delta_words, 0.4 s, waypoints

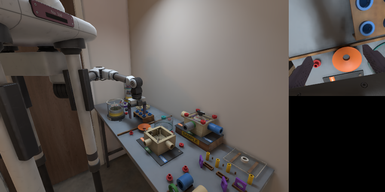R -56 394 811, 0 100 0, 85 0 53, 100. Base. Camera 491, -1 31 95, 100 2 0

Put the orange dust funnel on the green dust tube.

R right 46 down 42 near 40 ccw 6
